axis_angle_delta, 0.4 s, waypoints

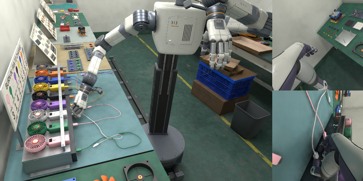R 350 -606 21, 16 -65 -74, 95 31 -6, 12, tips 17 28 106, 17 67 107, 6 43 74, -10 40 66, -21 39 59. L 607 -16 498, 0 0 -100, -100 0 0, 96, tips 15 12 123, 21 -106 124, 4 -106 125, -13 -107 122, -28 -104 102. Base. Camera 1285 -321 791, -84 6 -54, 4 100 5

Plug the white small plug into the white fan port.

right position: 3.2 6.1 3.2; rotation: 0.82 0.23 0.52 6.5; gripper: 0.2; thumb: 0.0 0.2 0.0; index: 0.0 -0.1 0.0; middle: 0.0 0.0 0.0; ring: 0.0 0.0 0.0; little: 0.0 0.1 0.0
left position: 0.0 0.0 0.0
base: 0.0 0.0 0.0
